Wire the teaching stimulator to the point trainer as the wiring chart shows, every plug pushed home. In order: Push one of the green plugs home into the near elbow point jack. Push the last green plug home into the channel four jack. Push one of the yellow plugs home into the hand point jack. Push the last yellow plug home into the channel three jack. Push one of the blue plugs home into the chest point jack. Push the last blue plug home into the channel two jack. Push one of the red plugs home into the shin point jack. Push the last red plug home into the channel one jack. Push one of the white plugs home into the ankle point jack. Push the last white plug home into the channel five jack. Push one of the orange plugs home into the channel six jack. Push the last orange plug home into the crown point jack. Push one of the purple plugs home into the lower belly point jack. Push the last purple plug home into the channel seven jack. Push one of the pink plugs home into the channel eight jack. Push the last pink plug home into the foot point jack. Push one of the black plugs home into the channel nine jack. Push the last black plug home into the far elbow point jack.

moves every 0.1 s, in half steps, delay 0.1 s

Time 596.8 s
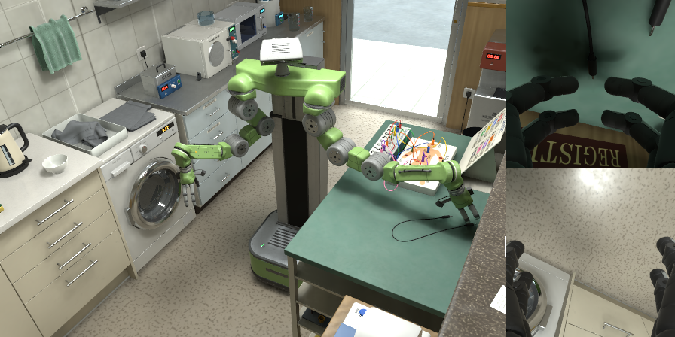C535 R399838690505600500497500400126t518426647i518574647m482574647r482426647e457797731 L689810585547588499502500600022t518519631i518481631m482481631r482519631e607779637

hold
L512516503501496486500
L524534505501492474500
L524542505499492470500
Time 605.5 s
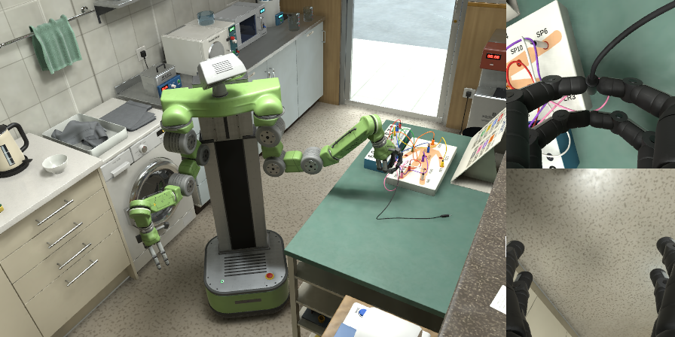C535 R370838583504600503556501417126t518426647i518574647m482574647r482426647e392797648 L627791650544590501430535437006t518512630i518489631m482494630r482506629e540783663

B533466548
B527471540
B521477532
B516483523
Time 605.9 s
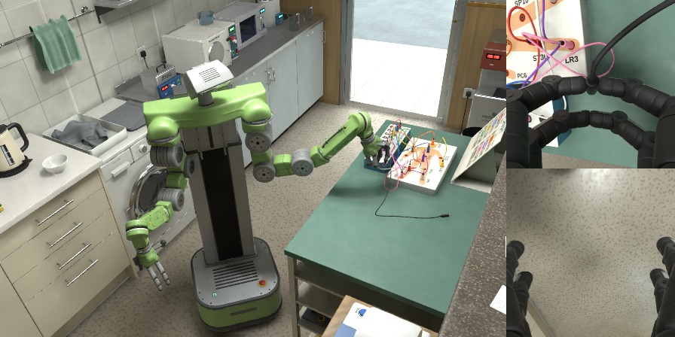C535 R372838559503600504567501426126t518426647i518574647m482574647r482426647e387797627 L618790660544590507439535429006t518512630i518489631m482494630r482506629e531783662

B510490515
B504496506
hold
hold
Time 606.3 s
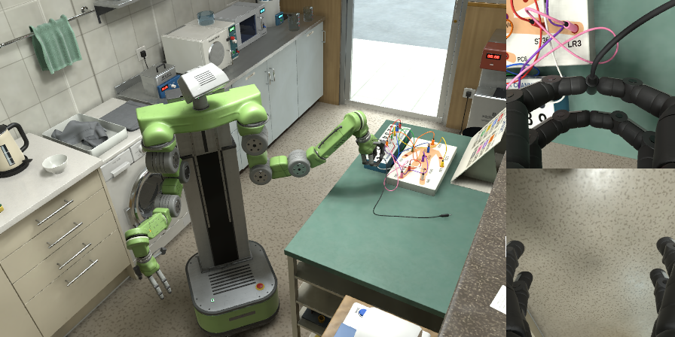C535 R374838552503600504570501428126t518426647i518574647m482574647r482426647e386797623 L615791662543590509442535426006t518512630i518489631m482494630r482506629e529783661

hold
hold
hold
hold
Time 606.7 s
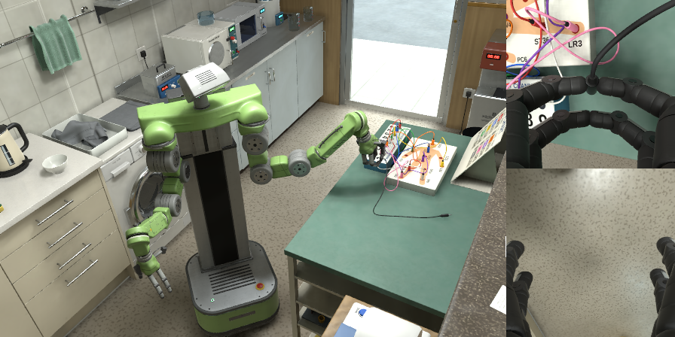C535 R374838552503600504569500428126t518426647i518574647m482574647r482426647e386797623 L616791662543590508442535426006t518512630i518489631m482494630r482506629e529783661

hold
hold
L500498508494486494500
L501500514489474489500
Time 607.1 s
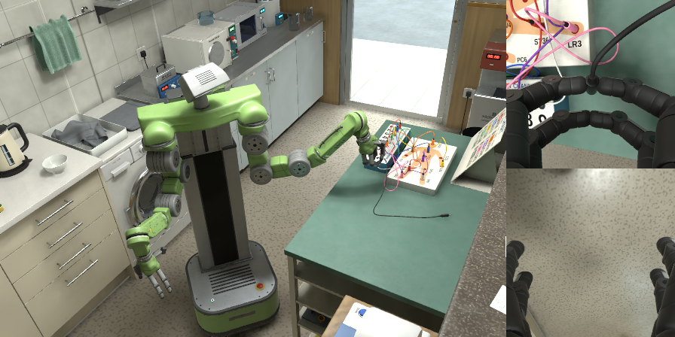C535 R374838552503600503569500428126t518426647i518574647m482574647r482426647e386797623 L616791663544590509443535425006t518512630i518489631m482494630r482506629e529784661

L503500528485470487500
L506498540485470485500
L511500551485470485500t500495497m500506496r500494497
L515500559485470487500m500506497r500495497
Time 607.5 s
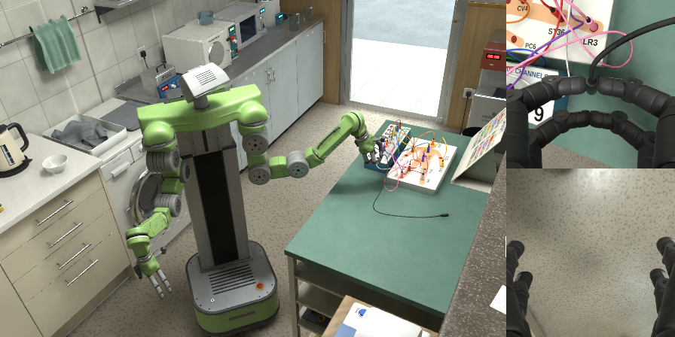C535 R374838552503600504569500428126t518426647i518574647m482574647r482426647e386797623 L618791669550586509466530411006t518512630i518489631m482494630r482506629e527787664

L515502563485470487500
L517502565485470485500
L517504565483472485500t500494497i500509495m500507496r500493496
L515508563483472485500t500495497i500508495r500494496
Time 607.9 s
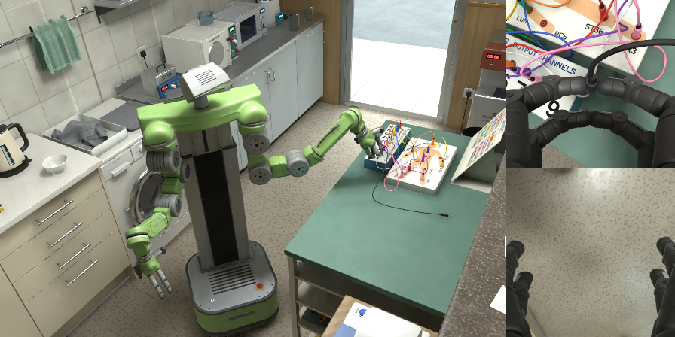C535 R374838552503600504569500428126t518426647i518574647m482574647r482426647e386797623 L622792683556582511490520403006t518512630i518489631m482494630r482506629e527788670

L513512555483472485500t500494496i500510494m500508495r500493495
L512516547483474485500t500493496i500511493m500509494r500491495
L510522535483476485500t500492495i500513492m500511493r500490494
Re500498500 L507524520485478487500t500491494i500514491m500512492r500489493e490530505
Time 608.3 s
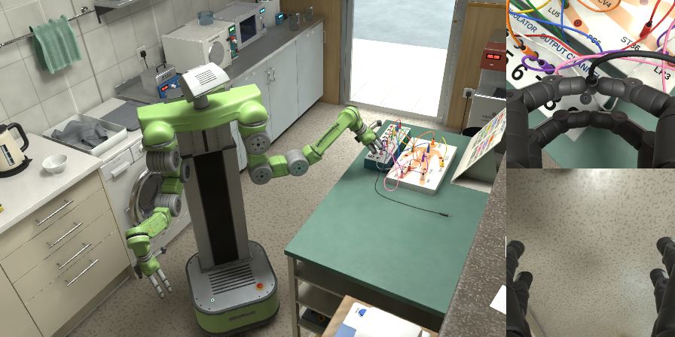C535 R374838552503600503569500428126t518426647i518574647m482574647r482426647e386797623 L626795694562578512511506401006t518512630i518489630m482494629r482505629e526792674

L501516512490486494500t500492495i500513492m500511493r500490494
Lt500495498i500508496m500506497r500494498
L498498500500500498500m500505497r500495498
hold
